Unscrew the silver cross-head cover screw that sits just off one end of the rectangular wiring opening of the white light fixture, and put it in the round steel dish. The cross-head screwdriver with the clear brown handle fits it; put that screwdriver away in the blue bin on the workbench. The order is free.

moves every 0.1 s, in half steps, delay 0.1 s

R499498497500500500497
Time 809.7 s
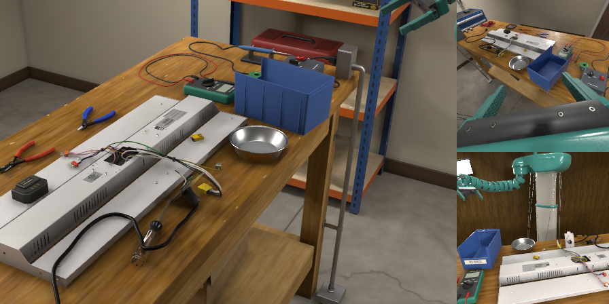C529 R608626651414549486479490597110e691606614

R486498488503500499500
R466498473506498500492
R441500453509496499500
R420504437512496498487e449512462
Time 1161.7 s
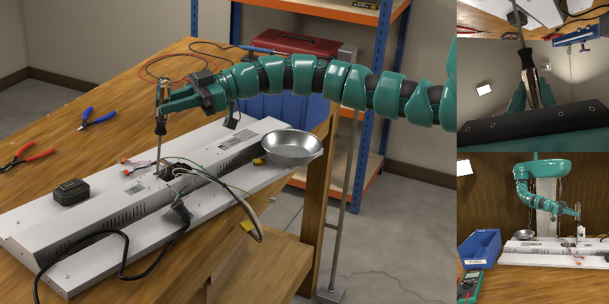C529 R468644555408518466535505406025e580634559

R507496503
R502488501501502496500
R490488498499514493500
R480492496497530490500
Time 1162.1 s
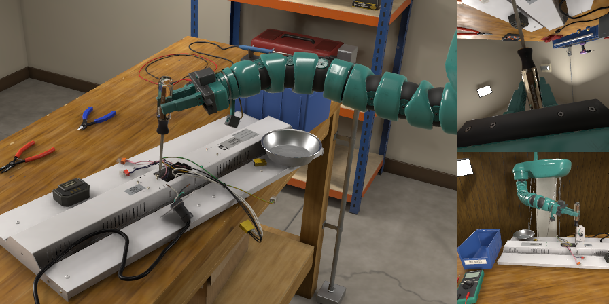C529 R469644556408520467535505406025e581635560

R479496498497540490500
R484498502497544492500
R490496504496546494500
R491496505498548495500
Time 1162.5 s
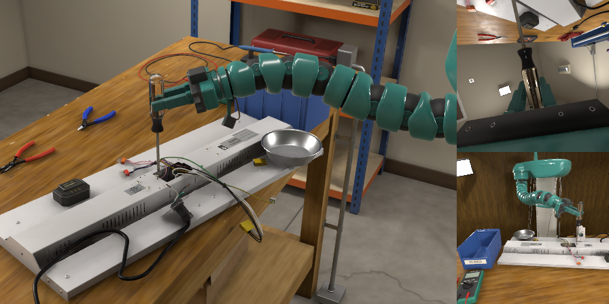C529 R464643556404527490511501401025e579637549

R496500505499552497500
R501500503502558501500
R508500501501560503500e476504393
R515496500502560505500e476492400
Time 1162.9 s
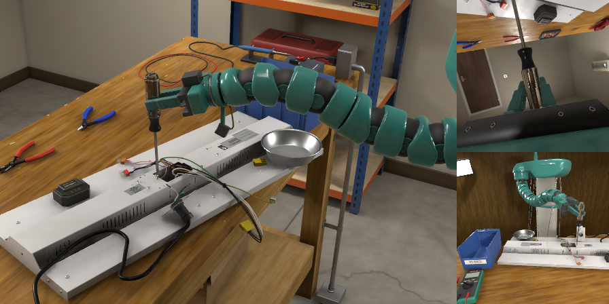C529 R463643558407529524475500403025e574641530

R520496499503558510500e473482401
R523494496502554512500e474466403
R526498495501550513500e476456421
R522494494502536512500e482458448
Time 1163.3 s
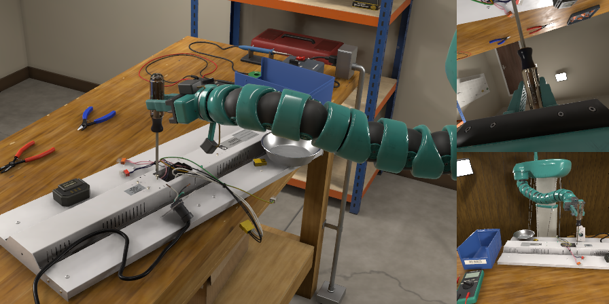C529 R466643558423524559439498421025e570638510

R512494496
hold
R504498500
hold
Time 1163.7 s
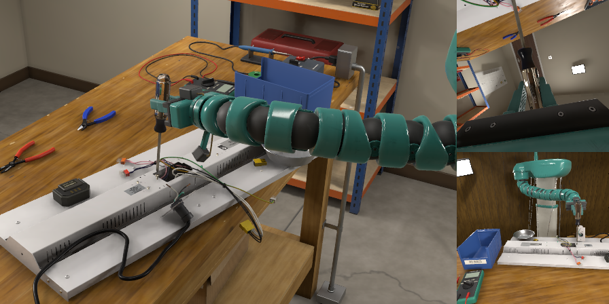C529 R468643557432520571427496431025e567632504

hold
R503502497501500503500
R503506499
R503510499
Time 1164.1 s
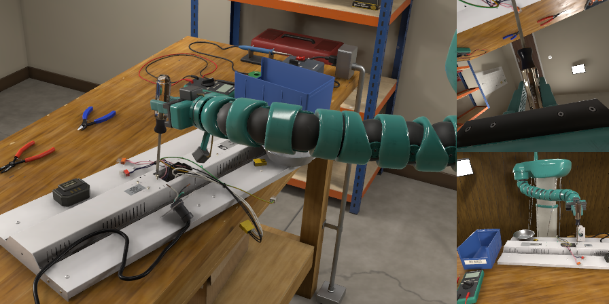C529 R468643557432519571427495431025e567633504

R503510499
R500508500501496498500
R495508502500488496500
R492510503499480491500
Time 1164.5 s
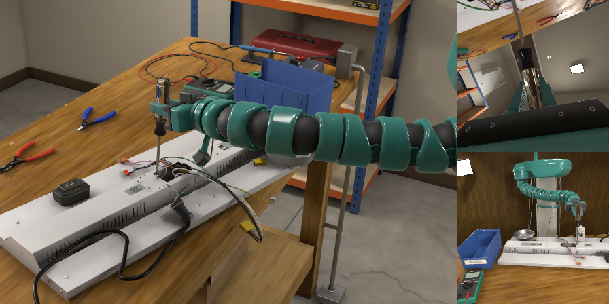C529 R468644557430519569429496430025e568634504

R490510503499476491500
R488508502502474490500e515518532
R488508502501472492500e514514536
R491508501501474492500e511516541
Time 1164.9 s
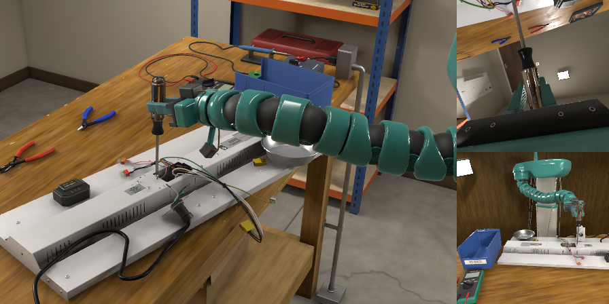C529 R466644557421524556442498418025e570639510

R493508501500474494500e514518546
R495508502502474494500e511518548
R496508500501476496500
R497508501501478496500
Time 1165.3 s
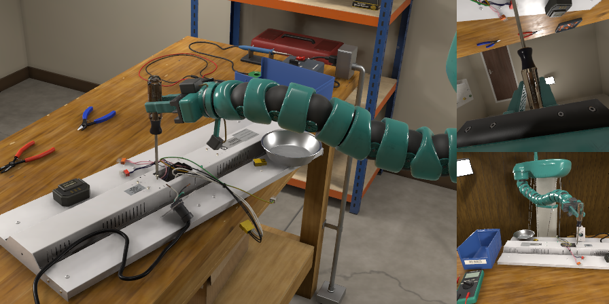C529 R464644558413527540458499409025e572641519

R496508500501480496500
R497510501503480497500
R500508500503480499500
R500508500501482498500
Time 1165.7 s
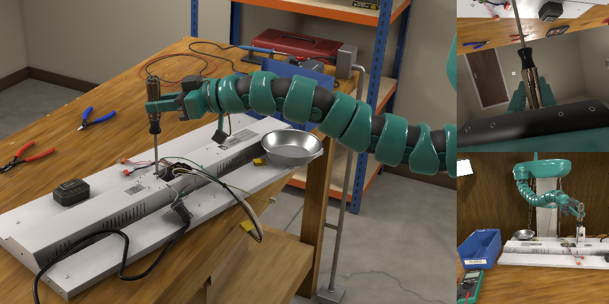C529 R463644557408528527471500404025e574642527

R500508500501482498500
R501510498503482499500
R501508496503482499500
R501510498503482499500
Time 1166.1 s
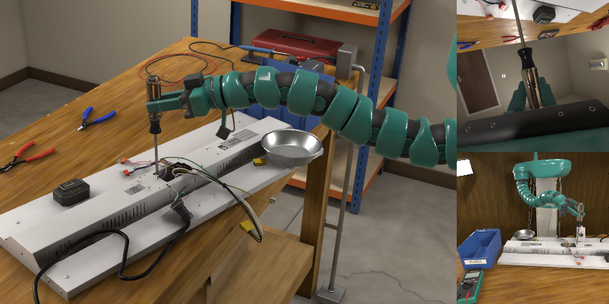C529 R463644557405528515484499401025e576643535

R501508498503482499500
R503508497503482499500
R503508497503482499500
R503508497503482499500
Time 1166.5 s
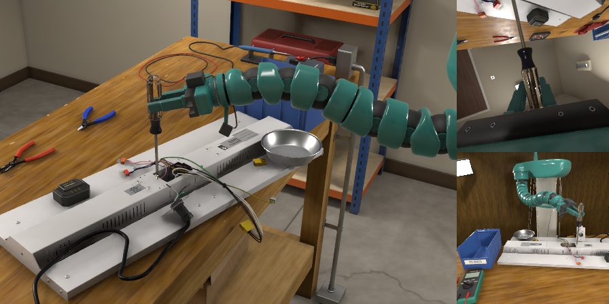C529 R464644557404526504496499400025e578641542

R506508496504480501500
R508508497504480501500
R509510495504480500500
R509510495504480500500
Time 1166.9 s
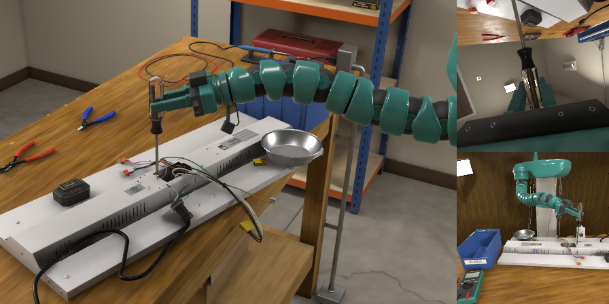C529 R465644556403523491509500400025e580638550

R509510495504478501500
R511510494506474502500
R511510494506474502500
R511512494506478502500
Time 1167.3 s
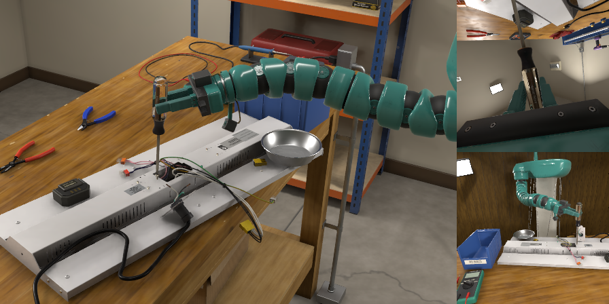C529 R467644556405519475526502403025e581638556

R509510495506482502500
R506508496
hold
hold
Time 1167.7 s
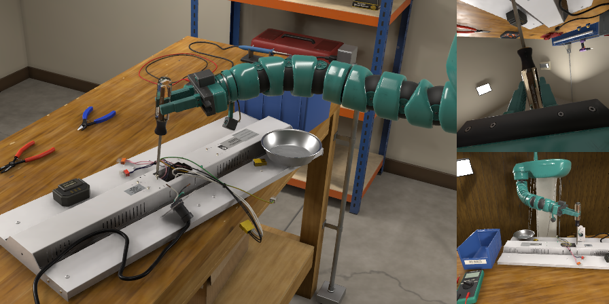C529 R468644555407517466535505406025e580635559

hold
hold
R506506502
R507502503
R507496503
